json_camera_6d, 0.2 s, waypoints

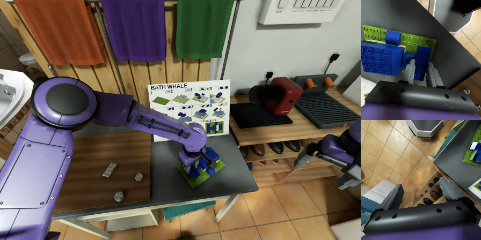R 398 151 413, 0 72 70, -82 -39 41, 94. L 45 201 618, 0 72 70, -83 39 -40, 31. Base. Camera 635, 0 -71 -70
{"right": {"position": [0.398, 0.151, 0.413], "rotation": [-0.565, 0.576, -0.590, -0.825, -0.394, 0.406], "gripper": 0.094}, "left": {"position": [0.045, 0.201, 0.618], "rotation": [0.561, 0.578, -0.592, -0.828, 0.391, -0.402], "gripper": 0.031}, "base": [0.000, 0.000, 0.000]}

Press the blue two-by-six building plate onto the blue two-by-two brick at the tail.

{"right": {"position": [0.398, 0.151, 0.414], "rotation": [-0.565, 0.576, -0.590, -0.825, -0.394, 0.406], "gripper": 0.094}, "left": {"position": [0.044, 0.202, 0.619], "rotation": [0.561, 0.578, -0.592, -0.828, 0.391, -0.402], "gripper": 0.046}, "base": [0.000, 0.000, 0.000]}
